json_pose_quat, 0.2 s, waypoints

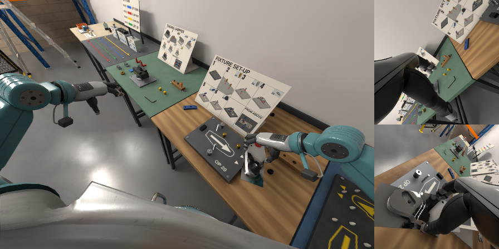R 389 -184 129, 1 0 -100, 55 84 0, 65, tips 15 8 125, 24 85 125, 6 90 125. L 399 418 242, 36 18 -91, -85 46 -25, 96, tips 15 12 123, 21 -106 124, 4 -106 125. Base. Camera 112 19 576, 60 16 -78, 26 -97 0
{"right": {"position": [0.389, -0.184, 0.129], "rotation": [0.004, 0.285, 0.959, 0.000], "gripper": 0.065, "thumb": [0.015, 0.008, 0.125], "index": [0.024, 0.085, 0.125], "middle": [0.006, 0.090, 0.125]}, "left": {"position": [0.399, 0.418, 0.242], "rotation": [0.208, -0.521, 0.827, -0.020], "gripper": 0.096, "thumb": [0.015, 0.012, 0.123], "index": [0.021, -0.106, 0.124], "middle": [0.004, -0.106, 0.125]}, "base": [0.000, 0.000, 0.000]}

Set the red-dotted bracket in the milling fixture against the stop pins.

{"right": {"position": [0.390, -0.165, 0.132], "rotation": [0.001, 0.208, 0.978, 0.004], "gripper": 0.050, "thumb": [0.017, 0.049, 0.116], "index": [0.022, 0.065, 0.122], "middle": [0.006, 0.069, 0.122]}}
